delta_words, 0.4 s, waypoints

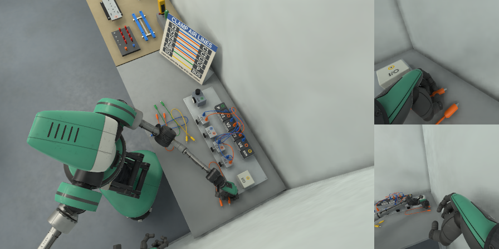R -116 1104 -62, 25 71 66, 97 -19 -17, 13, tips 17 27 107, 17 67 108, 6 43 74, -10 41 66, -22 39 60. L 242 1419 99, 0 86 -50, -100 0 1, 2, tips 17 -34 107, 18 -56 109, 7 -45 63, -10 -42 56, -22 -42 51. Base. Camera 1425, 0 93 37, 100 0 0

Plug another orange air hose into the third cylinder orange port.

R right 0 open 1t500500500i500500500m500500500r500500500l500500500 L left 4 up 55 away 27 tipaway 11 cw 5 tipright 1 close 2t502487493i503513492m500499500r500499498l500499499 B500500500
